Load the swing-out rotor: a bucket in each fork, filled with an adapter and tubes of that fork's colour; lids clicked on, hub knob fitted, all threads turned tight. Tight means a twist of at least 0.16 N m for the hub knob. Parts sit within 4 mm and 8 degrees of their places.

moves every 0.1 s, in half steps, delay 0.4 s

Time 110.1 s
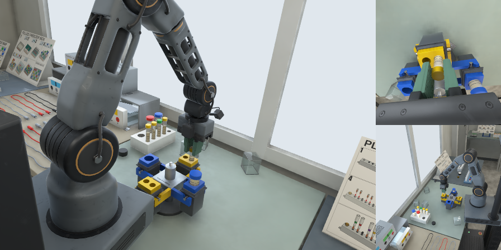C525 R519610431500600500580500440019e480499387

hold
hold
hold
hold
hold
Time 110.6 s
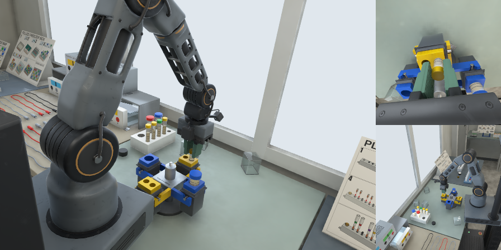C525 R519611431500600501580500440024e480499387

R500492500
R500478500
R497462503
R496452510
R489462531
R477484561
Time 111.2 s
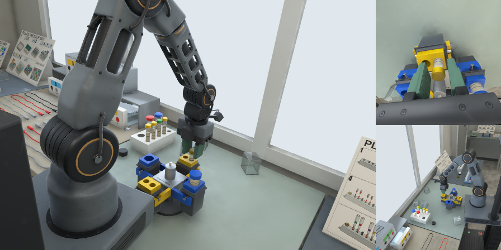C525 R519610431500600501580500440031e479498386

R466504592
R458512614
R454514625
R451516628
R451516630
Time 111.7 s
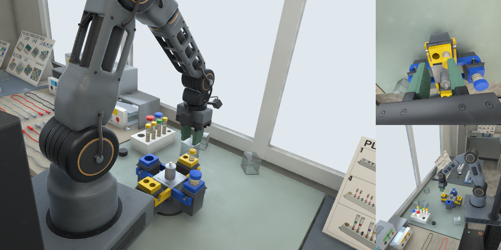C525 R515602440500600500580500440031e477498389

R451516630
R453516627
R453516623
R459514607503502501500
R467512589
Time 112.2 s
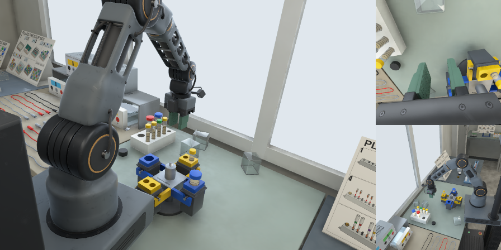C525 R502606473500600500580500440031e477509410

R477508566
R485504543
R492502523
hold
hold
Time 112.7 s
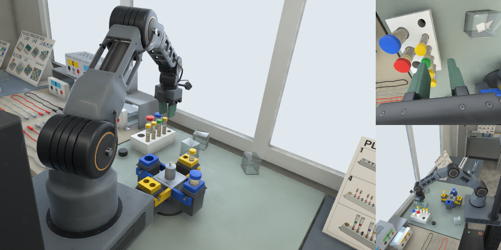C525 R491609501500600500580501440031e474525426

hold
R504512505
R506524509
R506536509
R505540507500500500494
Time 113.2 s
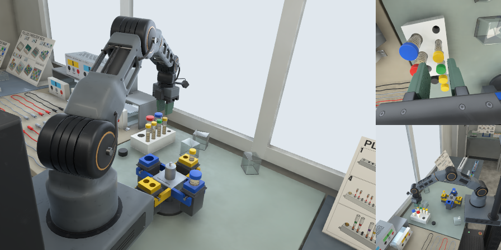C525 R490610505500600501580501439031e474527428

R503536503
R501526502
R500512500
hold
hold
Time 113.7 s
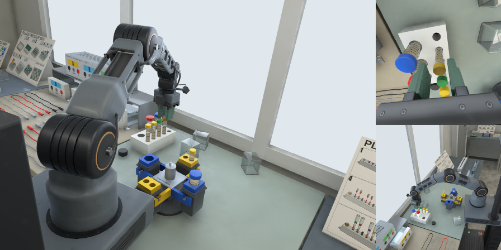C525 R491618507499600501580501439031e475533431

R500500500500500500485
hold
hold
hold
hold
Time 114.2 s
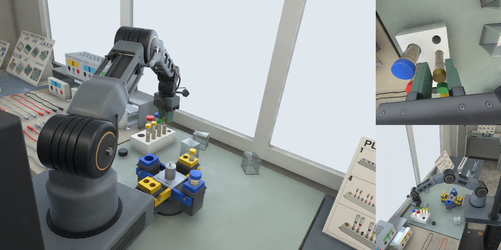C525 R491620507500600501580501439020e475533431

hold
R500486500
R500466500
R500434500
R499406498
R501384497500498500500
R503376492500494500500
R512396471498482501500
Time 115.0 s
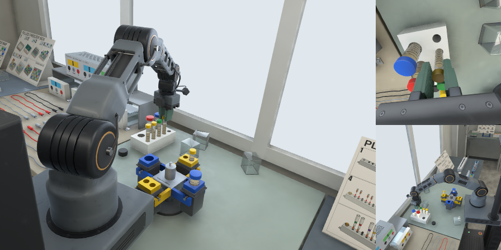C525 R491615507500600501580501439019e475530430

R522424448498466501500
R532456420500448500500
R539476400499436498500
R545488389499428498500
R546490386498426501500
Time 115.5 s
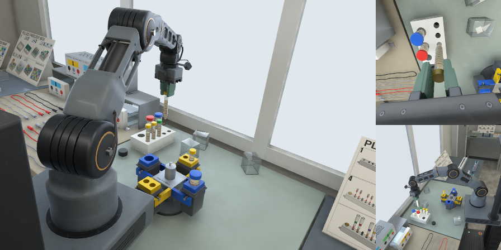C525 R492587503499600501585501447019e474518420

R546488386498424501500
R546488386497424499500
R545488387499426498500
R542490392500430500500
R539490404500436500500
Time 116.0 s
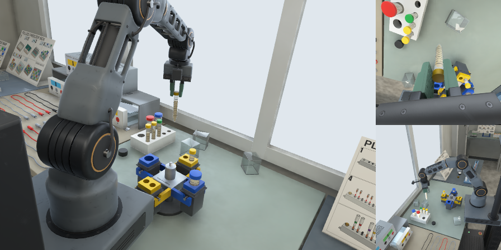C525 R504581476499600501600501506019e474502399

R534492419497444499500
R528494437497456499500
R521496450498468501500
R513500469500478500500
R508504482500488500500
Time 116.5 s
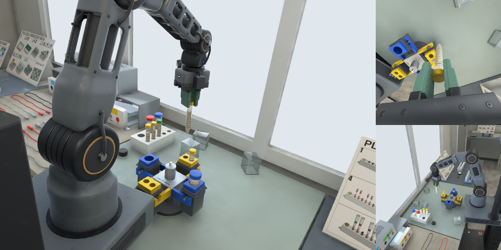C525 R515578449500600501577499564019e471495381

hold
hold
hold
R489502494500498500500
R477508486
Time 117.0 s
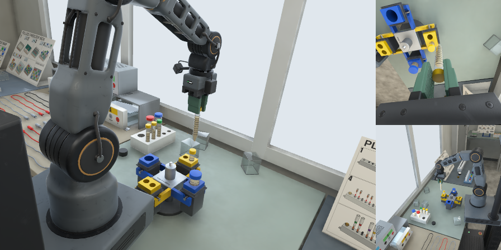C525 R519578439500600501561500580019e470494377

R471520482
R472536485
R484542492498498501500
R495540498
R500536500500500500500
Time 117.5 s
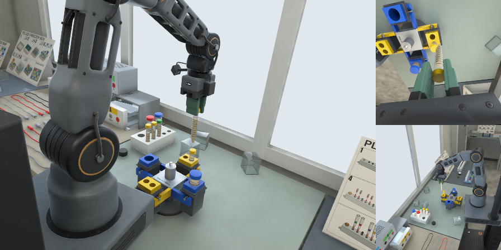C525 R515580436500600501560500580019e468493375

R500536500
R500540500
R500550500
R500560500
R500564500
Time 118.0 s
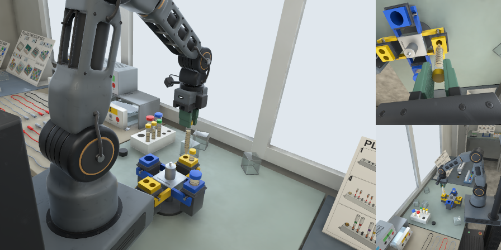C525 R513589435500600500560500580019e470494378

R500558500
R500546500
R500532500
R500522500
R500512500
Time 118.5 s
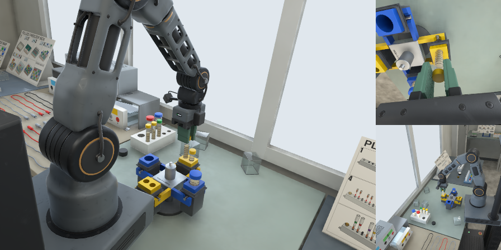C525 R513604435499600500560500580019e476497386

hold
hold
hold
R499502498500500500512
hold
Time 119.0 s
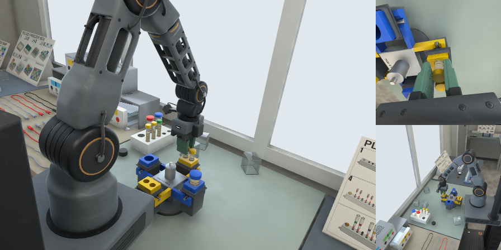C525 R513611436500600500560500580019e478499389

hold
hold
hold
hold
R501492502
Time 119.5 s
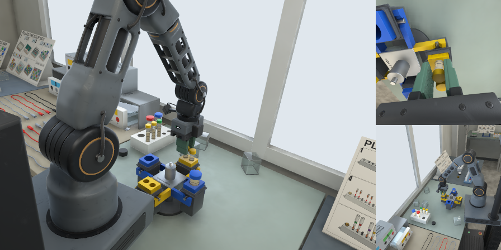C525 R513611435500600500560500580030e478499389

R501480502
R499466503
R498452505500504500500
R492458518500510500515
R487478538500522500500
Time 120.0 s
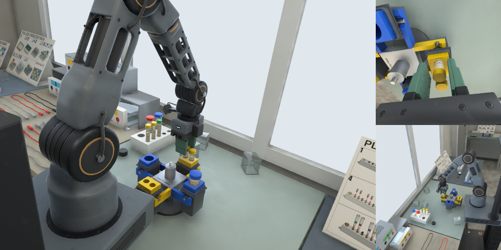C525 R513608436500600500560500580031e477498388

R477500561500534500500
R469510582500546500500
R463512599500556500500
R458512610500562500500
R455514618500566500500
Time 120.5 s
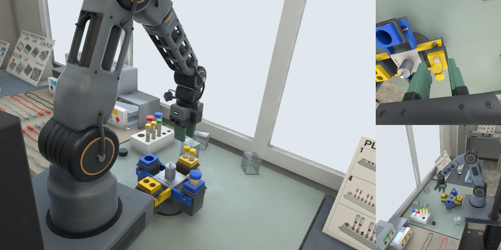C525 R510602443500600500571500570031e475497388

R454516620500568500500
R454516620502568499500
R456514620503568501500
R457514617503566501500
R459514612503562501500
